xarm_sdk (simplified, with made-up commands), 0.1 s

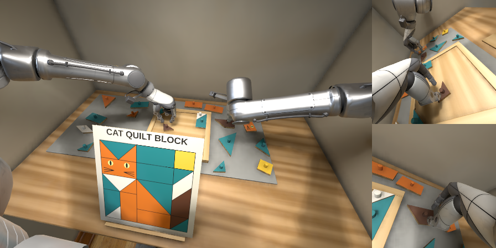R 679 -108 63, 0 1 -100, 94 -34 0, 11, tips 15 31 134, 17 71 136, 6 47 80, -11 43 71. L 602 174 72, 0 0 -100, -17 98 0, 11, tips 15 -32 135, 17 -70 136, 7 -47 80, -11 -44 71. Base. Camera 136 13 541, 69 11 -71, 16 -99 0
right.set_servo_cartesian([679.0, -108.1, 62.7, -179.8, -0.4, 70.1])
right.set_gripper_position(94)
right.move_thumb(15.4, 31.2, 134.0)
right.move_index(16.8, 70.5, 135.9)
right.move_middle(6.3, 47.1, 80.1)
right.move_ring(-10.7, 43.3, 71.3)
left.set_servo_cartesian([601.8, 173.5, 72.2, 180.0, -0.1, -170.0])
left.set_gripper_position(88)
left.move_thumb(15.4, -31.6, 134.5)
left.move_index(16.8, -70.1, 135.8)
left.move_middle(6.9, -46.9, 80.0)
left.move_ring(-10.6, -43.6, 71.1)
base.move(0.0, 0.0, 0.0)

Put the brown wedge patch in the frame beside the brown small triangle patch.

right.set_servo_cartesian([679.0, -108.1, 63.0, -179.8, -0.4, 70.1])
right.set_gripper_position(89)
right.move_thumb(15.1, 30.6, 134.0)
right.move_index(16.7, 70.3, 135.8)
right.move_middle(6.2, 46.8, 80.0)
right.move_ring(-10.7, 43.5, 71.2)
left.set_servo_cartesian([596.0, 173.0, 57.5, 180.0, -0.1, -169.9])
left.set_gripper_position(27)
left.move_thumb(16.4, -37.6, 134.5)
left.move_index(16.8, -64.1, 135.8)
left.move_middle(6.8, -47.0, 80.2)
left.move_ring(-10.6, -43.7, 71.0)
